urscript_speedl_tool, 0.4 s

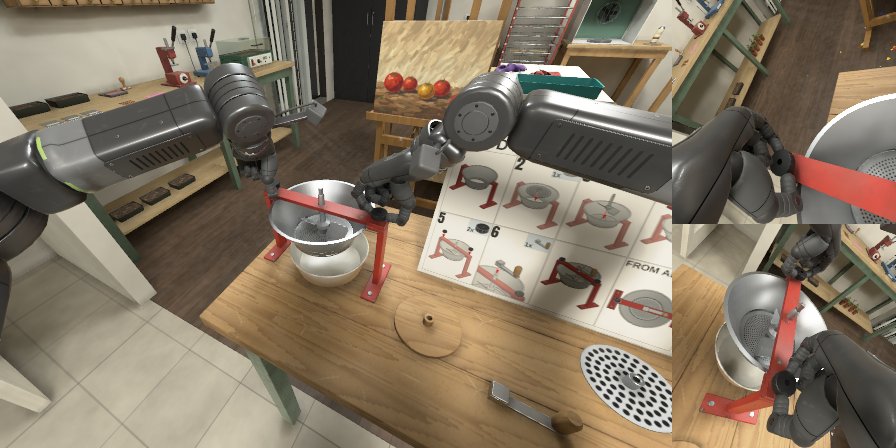R 71 292 354, 0 100 0, -79 0 62, 11, tips 17 28 105, 18 66 107, 7 43 71, -10 40 63, -21 40 56. L -139 291 455, 0 100 0, 28 0 -96, 14, tips 17 -25 106, 18 -64 107, 6 -43 74, -10 -40 65, -21 -39 59. Base. Camera 1279, -2 65 76, 100 2 0

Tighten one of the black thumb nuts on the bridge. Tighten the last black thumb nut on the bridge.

speedl(in_tool([0.002, -0.004, 0.000, -0.01, 0.00, 1.63]), a=5) # right
rq_move(255) # right
set_thumb([0.003, 0.004, 0.000]) # right
set_index([0.003, -0.005, 0.002]) # right
set_middle([0.000, 0.000, -0.010]) # right
set_ring([0.000, 0.003, -0.007]) # right
set_little([-0.001, -0.001, -0.004]) # right
speedl(in_tool([0.003, -0.002, -0.001, 0.00, -0.01, 1.64]), a=5) # left
rq_move(255) # left
set_thumb([0.001, -0.012, -0.003]) # left
set_index([0.001, 0.014, -0.004]) # left
set_middle([0.000, 0.000, -0.006]) # left
set_ring([0.000, 0.000, -0.005]) # left
set_little([0.000, -0.003, -0.004]) # left
set_base([0.000, 0.000, 0.000])
